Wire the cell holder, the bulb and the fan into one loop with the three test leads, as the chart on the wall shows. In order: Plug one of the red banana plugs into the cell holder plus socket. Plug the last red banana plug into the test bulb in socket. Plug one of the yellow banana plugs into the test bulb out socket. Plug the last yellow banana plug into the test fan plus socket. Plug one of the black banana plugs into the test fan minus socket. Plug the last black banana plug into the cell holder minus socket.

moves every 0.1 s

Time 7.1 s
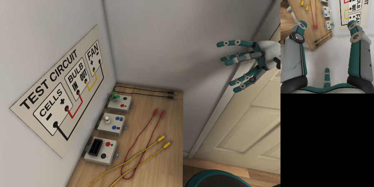C546 R580579358416554511493469595158t500410647i585472647m553573647r447573647l415472647e631450317

hold
R495495500500498498500t500504500i496501500m498497500r502497500l504501500
R487488500499495496500t500507500i493502500m496494500r504494500l507502500
R476479500497491491500t500510500i491503500m494492500r506492500l509503500
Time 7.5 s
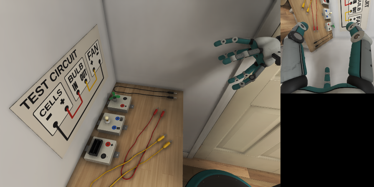C546 R577576358418557506487470595153t500416647i580474647m550568647r450568647l420474647e629449313

R467471500495489484500t500510500i490503500m494492500r506492500l510503500
R464469499496491480500t500509500i490503500m494492500r506492500l510503500
R466471499498496479500t500506500i490504500m494491500r506491500l510504500
R468474499499501480500t500505500i490504500m494491500r506491500l510504500
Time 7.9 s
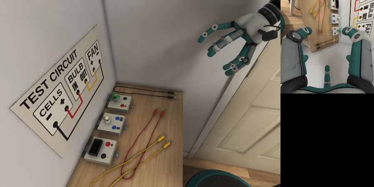C546 R563565357438579496470481593128t500426647i568478647m542558647r458558647l432478647e622442295

R470476500502505482500t500505500i490504500m494491500r506491500l510504500
R471478500505507485500t500507500i490503500m493491500r507491500l510503500
R471479499506509488500t500507500i489503500m493491500r507491500l511503500
R469482498507511491500t500508500i489503500m493491500r507491500l511503500
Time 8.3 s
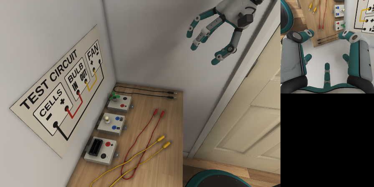C546 R550556357457590508476480595106t500434647i556482647m534547647r466547647l444482647e621439284

R468483499508512494500t500508500i489503500m493491500r507491500l511503500
R465485499509512498500t500509500i489504500m493491500r507491500l511504500
R461486499509512502500t500509500i489504500m493490500r507490500l511504500
R458488499507510504500t500509500i489504500m493490500r507490500l511504500
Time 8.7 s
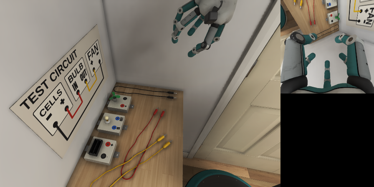C546 R534550357461588527492468594081t500445647i543486647m527537647r473537647l457486647e620439281

R458489499505506505500t500510500i489504500m493490500r507490500l511504500
R462491499504503506500t500510500i488504500m493490500r507490500l512504500
R472493500503500504500t500511500i488504500m493490500r507490500l512504500
R484496500501498502500t500511499i488503499m493491499r507491499l512504499
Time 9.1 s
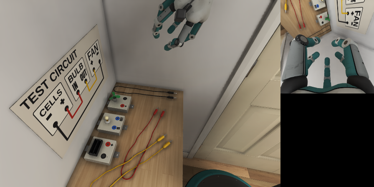C546 R519546357458584533497462593054t500457647i530490647m518525647r482525647l470490647e614440283

R493497500t500511499i494502499m496495499r504495499l506502499
Rt500511500i495501500m497496500r503496500l505501500
Rt500512500i498501500m499498500r501498500
Rt500501500i496501499m498497499r502497499l504501499
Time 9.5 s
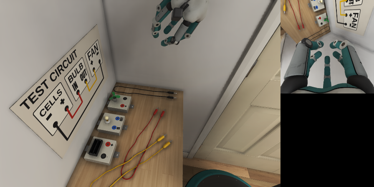C546 R518546357457584532496463593037t500471647i524492647m515521647r485521647l476492647e613440283

Rt500501500i499500500m500499500r500499500l501500500
Rt500502500
R503499501t500503499i498501499m498498499r502498499l502501499
Rt500508497i490503495m494492495r506492495l509503495
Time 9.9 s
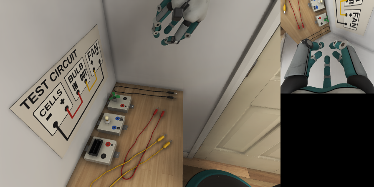C546 R518546357457584532496463593033t500473646i522493646m514519646r486519646l478493646e614440283

Rt500502500i501500500m500501500r500501500l499500500
R502499500t500501500i499501500m499499500r501499500l501500500
Rt500504499i495502498m497496498r503496498l505502498
Rt500500501i503499501m502503501r498503501l497499501
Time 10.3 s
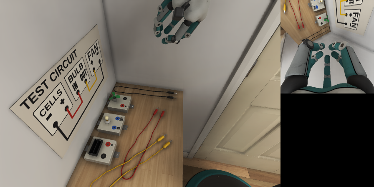C546 R518546357457584532497463593024t500477645i518494644m511515644r489515644l482494644e614440283

R501501500
R501504500e500505500
R502509500e501510499
R502513500m501501501e501515499
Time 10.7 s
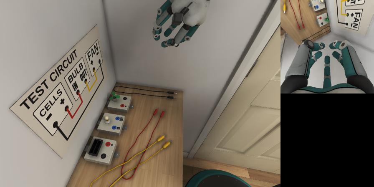C546 R518549357457584532496463593033t500475647i523493646m514520646r486520646l477492646e614442283

R501517500e501518500
R501521500e499521500
R501525500e498522501
R502525500e498522501
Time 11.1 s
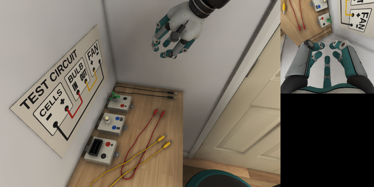C546 R518559357457584532497463593034t500475647i523493646m515521647r485520646l477492646e613451284

R502522500e500521500
R502520500e500521500
R501520500e500521500
R501520500e500521500
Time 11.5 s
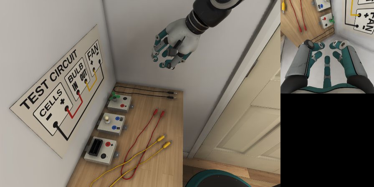C546 R518569357457584532497463593034t500475647i523493646m515521647r485520646l477492646e613460284

R501519500e501521500
R502520500e500521500
R502519500e500521500
R501520500e500521500
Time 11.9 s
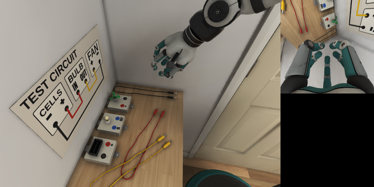C546 R518577357457584532497463593034t500475647i523493646m515521647r485520646l477492646e613469284

R501520500e500521500
R501521500e500521500
R501520500e500521500
R501520500e500521500
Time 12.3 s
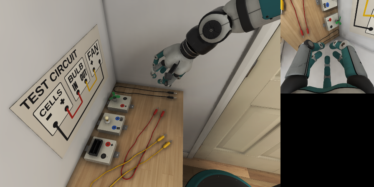C546 R518587357457584532497463593034t500475647i523493646m515521647r485520646l477492646e613478284

R502520500e500521500
R502519500e501521500
R501520500e500521500
R501520500e500521500
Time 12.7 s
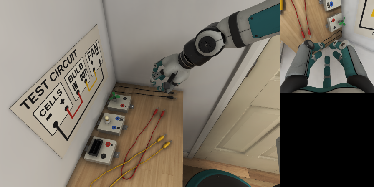C546 R518596357457584532497463593034t500475647i523493646m515521647r485520646l477492646e613487284

R501521500e500521500
R501520501e500521500
R501520501e500521500
R501520500e500521500
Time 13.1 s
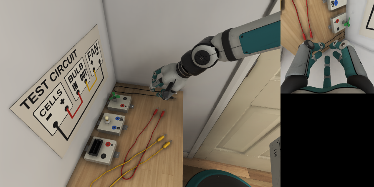C546 R518605357457584532497463593034t500475647i523493646m515521647r485520646l477492646e613496284

R502520500e501521499
R502517500e502521498
R501513500e503520497
R501508500e502513498
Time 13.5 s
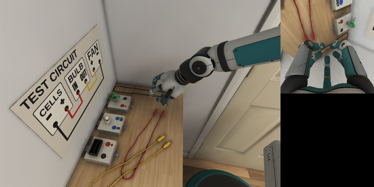C546 R518612357457584532496463593034t500475647i523493646m515521647r485520646l477492646e614505283

R501504500e500505500
hold
hold
hold
hold
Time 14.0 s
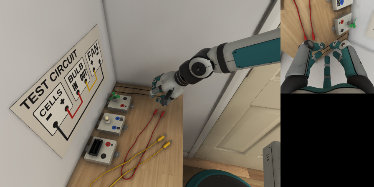C546 R518612357457584532496463593034t500475647i523493646m515521647r485520646l477492646e614506283

R500506500498500497500
R500514500496501492500
R498520501492501486500
R498523501490501482500
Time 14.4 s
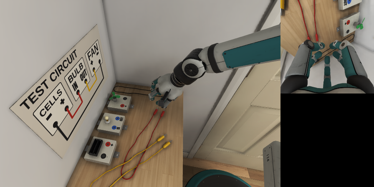C546 R518618357467590527493469595034t500475647i523492646m515521647r485520646l477492646e608508287

R498524501489501480500
R498524501489501480500
R499523501490501482500
R500522501491501485500
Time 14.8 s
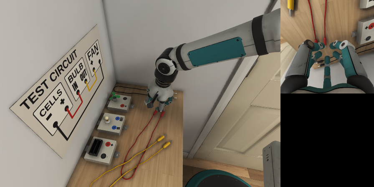C546 R518628357495599513488487598034t500475647i523492646m515521647r486520646l477492646e593516297

R500519500495501491500
R500515500498501496500
R501508500
hold
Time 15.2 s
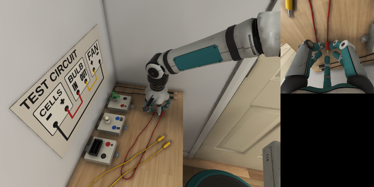C546 R518635357504600508489493599034t500475647i523492646m515521647r486520646l477492646e587520301

hold
R501499500
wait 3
R500499500
hold
hold
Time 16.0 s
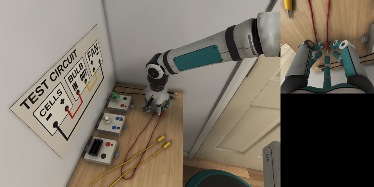C546 R517635357504600508489492599034t500475647i523492646m515521647r486520646l477492646e587520301

hold
R501507499
R500514499
R500514499
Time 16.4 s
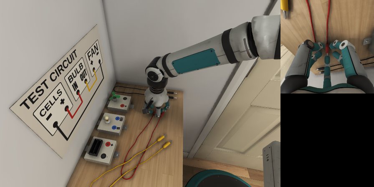C546 R517639357504600508489492599034t500475647i523492646m515521647r486520646l477492646e585521302

R500510500
R501507500
R501505500
Rr500500501
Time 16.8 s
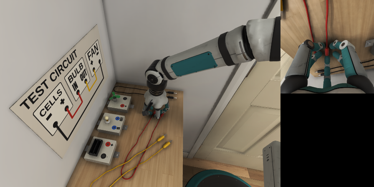C546 R517641357504600509489492599034t500475647i523492646m515521647r486520645l477492646e584522303

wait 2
R502503499499500500500t500502500i499500500m499498500r501499501l501501500
Rt500503499i497501499m497496498r501499500l503501499
Rt500506497i493502497m495493496r504495497l507502497
R501503499t500508496i490503495m493491495r506492496l510503495
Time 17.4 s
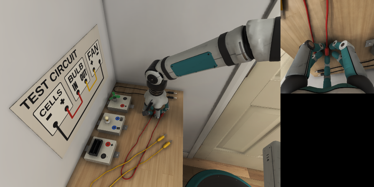C546 R517641357504600509488492599028t500478646i521493645m512517645r486519645l479493645e584522303

R501503499501500499500t500505498i493502497m496494497r505494497l507502497
R502503499504500497500t500504499i495502498m497496498r505494498l505502498
R502503499505500497500
Ri495501498
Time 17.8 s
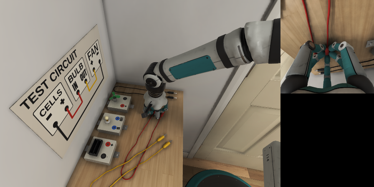C546 R517642357507599514488487598019t500481645i517495644m508511642r488516644l487496642e583523302

Rt500504499m499499500r504495498
Ri494500498r504494498l501500500
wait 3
R502501500t500508496i489501495m497495497r508490494l505502497
R502498500t500511494i485503492m494492494r510487491l509503494
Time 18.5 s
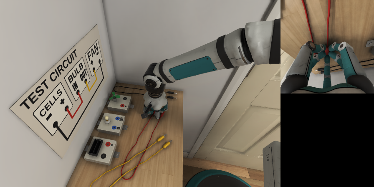C546 R517642357508599514488487598017t500482645i517495644m507509642r489516645l489496641e583522302

R502489500r510487491
R501478499500499501500t500512494i484502492m495493495r508489493l508503496
R495471493501493504500t500507497i490499496m499497499r505493496l502500500
R490472486503486507500
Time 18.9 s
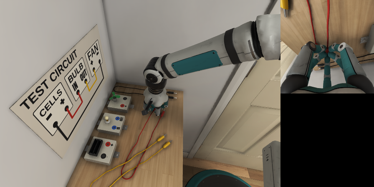C546 R516634356505599515484486598013t500483645i516497644m505508641r490514644l491497640e587519299

R487480482505481510500r506493495
R486488481506479512500t500508495i489498494m498497498r507492494l502500499
R486494482506478513500t500507496i490498495m499498499r506493495l501500500
R487497483507478513500t500509495i488498494m498496497r507491494l503500499
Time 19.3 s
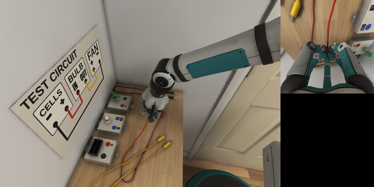C546 R509628348483596521459474587013t500483645i516496644m505508641r490514644l491497641e595513292

R487498484509478512500t500510494i486499493m497494496r508489492l505501497
R487498483509478510500t500512493i484499491m496493495r510488491l507502496
R487499483509477507500
R487499483510477505500
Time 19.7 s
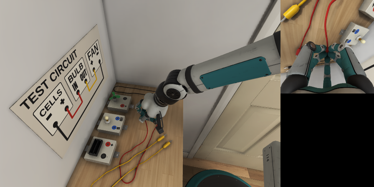C546 R503628341462589524438456566012t500483645i516496644m506507641r490514644l491497641e599511288

R487499482510476502500t500510494i486498493m497495496r508490492l504501497
R488498481509476499500t500511493i484498492m496493495r509488491l506502496
R488498480509476498500
R488498480510476498500
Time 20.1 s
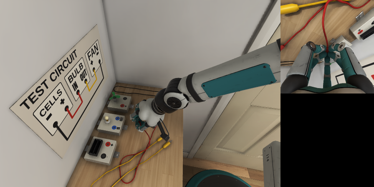C546 R497627333454586521421449533012t500483645i516496644m506507641r490514644l491497640e599510286

R488499479509476497500
R488499478509476496500
R488499477508476496500
R487499476507476496500
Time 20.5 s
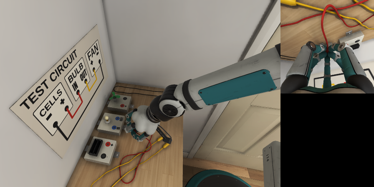C546 R491627323451586516413451496012t500483644i516496644m506507641r490514644l491497640e597511284

R485500475508476496500t500510495i486496494m498496497r508491493l503501499
R483502474508477496500t500508496i489495495m499498499r506494495l501500500
R478505479507481497500t500509495i487496494m498497498r507492493l502501499
R476508487505487498500t500508496i489496495m499499500r506493495l501500500
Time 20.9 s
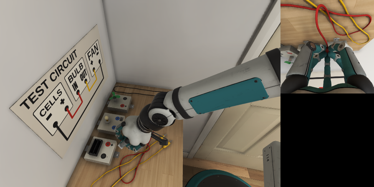C546 R483629312452587510417459463013t500482645i516495644m506507641r490514644l491497641e591513283

R479508495502493499500
R485506500
R493503502t501509495m500499499
R499501501500500501500
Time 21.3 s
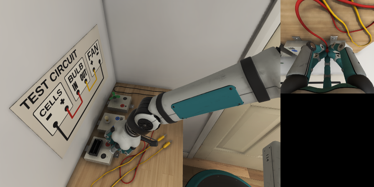C546 R476632311453588509419461457013t500482645i516495644m506507641r490514645l491497641e585516284

hold
hold
R500503501t501507496i491496496m501501501r504495496l498499501
R500507501t501505497i493496497m502503502r502497497l496498502
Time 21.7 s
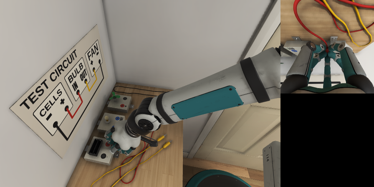C546 R476633311452587509419460457013t500482645i516495644m506507641r491514644l491497641e585517284

R501508500t501503498i496496498m503504503r501498498l494497503
R502507500t501502499i497497499m502504502r500500499l496499502
R502507500501500502500i498497500m502504502r499501501l497500502
R502507500501500504500t500501499i498497500l497500501
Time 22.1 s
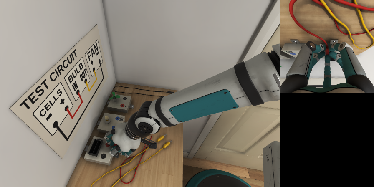C546 R476635311451587510420459457017t500482645i517495644m509511643r491515643l486495644e583517285

R502510500501500505500l498500501
R502512500501500504500
R502510500t500501500i499502499r500498500
Rr500498501
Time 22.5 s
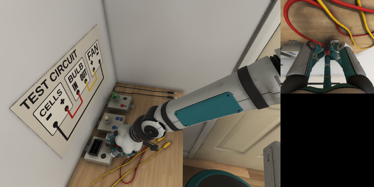C546 R476636311445583511423454456019t500482644i516492645m509513644r489516643l484495644e584517284

hold
Ri500501500
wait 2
R502508501t500502500i497501499m499498499r502496500l502501499
R502507501
R501504500
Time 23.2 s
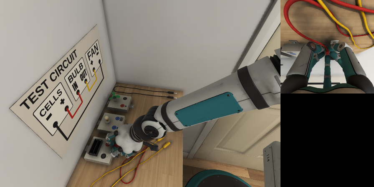C546 R476636311445583511423454456017t500484645i515495644m509512643r489516643l486496644e584517284

R501501500t500501499l501500499
R501499501499500498500
R502497501499500497500
R503495500498500493500
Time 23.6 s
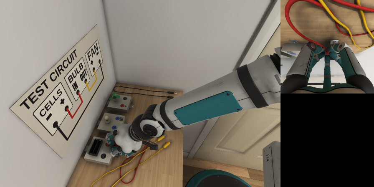C546 R476636311447584510422456456016t500484644i515495644m508511643r489515645l486496643e584517284

R504493500498500489500t500502500i497501499m499499500r503495498l502500500
R506492499497500487500t500503499i496501498m498498499r504495497l503501499
R510492498497500486500t500504498i495502497m497497498r504495497l504501498
R513494498496500484500t500505498i494502497m496496498r504495497l505502498
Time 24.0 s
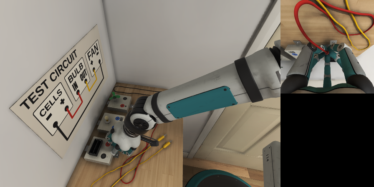C546 R479634310463593507415469457012t500485644i513495643m508510643r491513644l488496643e583517284

R513496498496500483500i494502497m496495497r504494496l506502497
R510500499496500482500t500505498i493502497m496494497r505493496l507502497
R505503499496500483500t500505497i492502496m495493495r506491494l508503495
R499503501497500489500t500506497i491502495m495492495r507490494l509503495
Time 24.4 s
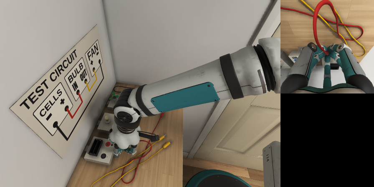C546 R483634309488599502410489459010t500487644i512496643m507509643r492512644l489496643e577522286

R494502502499500497500r507491493
R491499503502500506500t500503498i495501497m496495497r505493495l506502497
R489497503503500512500
R488495503503500513500t500504498i494501497m496494496r506492494l507502496
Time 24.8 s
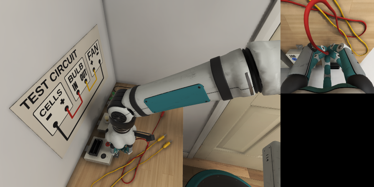C546 R479634310483598503410486458010t500486644i512496643m507509643r492512644l489496643e576522286

R487494504502500511500t500503498i494501497m496495496r504494495l506502496
R488496504502500508500r501498499
R490498503501500506500r500499500l507502496
R494499501501500504500m497495497
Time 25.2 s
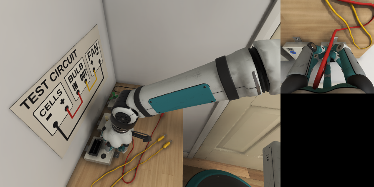C546 R473633311471596506413476458008t500486644i512495643m507509643r494509642l488496643e577522286

R498498501t500505498i493503497m496493496r503497498l509502495
R502495500t500507497i491504495m495492494r504495496l511502493
R505492500t500508496i489505493m494490492r505493494l512503492
R505486500500500500500r505493495
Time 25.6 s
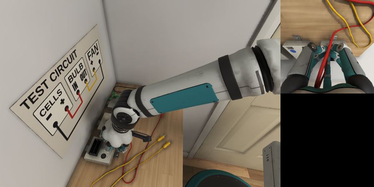C546 R474631311470595506413475458007t500487644i512495643m507508643r494509642l489496643e578521285

R503481500499500498500r504494496l512502492
R497482501499500497500t500506497i492503495m495492494r503496498l511501494
R491486503499500496500t500503498i495502497m498495496r500500501l507500496
R487492503499500495500
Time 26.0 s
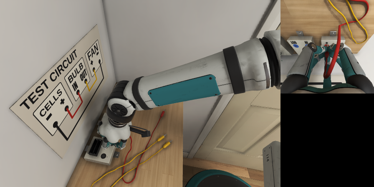C546 R472625312474596505412478458007t500486644i512495643m507508642r494509642l489496643e578521285

R486496504498500493500r500500499
R487500504498500491500
R489502504498500490500m497494497r502496497
R494502502
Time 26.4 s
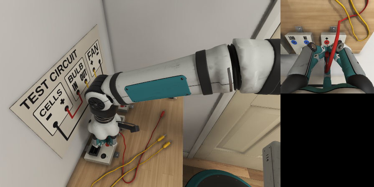C546 R466625313486599503410489459008t500486644i512495643m508509642r493509642l489496643e569529288

R498500500499500498500
Rr502498498
R502499500
hold
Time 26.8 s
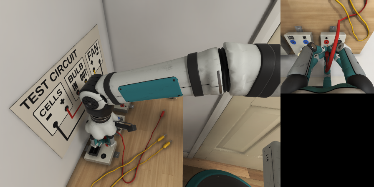C546 R466625313488599502410490459008t500486644i512495643m508508642r494509641l489496643e567530288

hold
Rr501497499
R502499501
hold
Ri495502497r502497498
